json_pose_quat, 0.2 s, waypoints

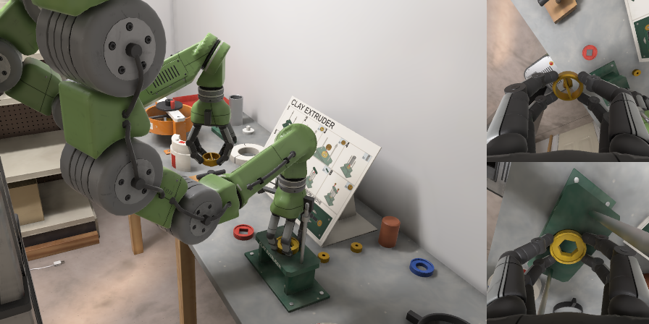R 476 -44 101, 0 0 -100, 85 53 0, 39, tips 19 -27 146, 18 28 146, -18 28 146, -18 -28 146. L 383 177 243, 0 0 -100, 83 -56 0, 27, tips 19 22 146, 18 -22 146, -18 -23 146, -18 23 146. Base. Camera -24 -760 756, 42 78 -46, 89 -46 2
{"right": {"position": [0.476, -0.044, 0.101], "rotation": [0.001, 0.484, 0.875, 0.000], "gripper": 0.039, "thumb": [0.019, -0.027, 0.146], "index": [0.018, 0.028, 0.146], "middle": [-0.018, 0.028, 0.146], "ring": [-0.018, -0.028, 0.146]}, "left": {"position": [0.383, 0.177, 0.243], "rotation": [0.001, -0.883, -0.470, 0.002], "gripper": 0.027, "thumb": [0.019, 0.022, 0.146], "index": [0.018, -0.022, 0.146], "middle": [-0.018, -0.023, 0.146], "ring": [-0.018, 0.023, 0.146]}, "base": [0.000, 0.000, 0.000]}

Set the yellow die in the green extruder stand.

{"right": {"rotation": [-0.001, 0.480, 0.877, 0.000], "gripper": 0.040, "thumb": [0.019, -0.028, 0.146], "index": [0.018, 0.029, 0.146], "middle": [-0.018, 0.029, 0.146], "ring": [-0.018, -0.029, 0.146]}, "left": {"position": [0.383, 0.176, 0.243], "rotation": [0.002, -0.882, -0.471, -0.002], "gripper": 0.013, "thumb": [0.018, 0.009, 0.142], "index": [0.022, -0.004, 0.140], "middle": [-0.014, -0.003, 0.139], "ring": [-0.014, 0.003, 0.139]}}
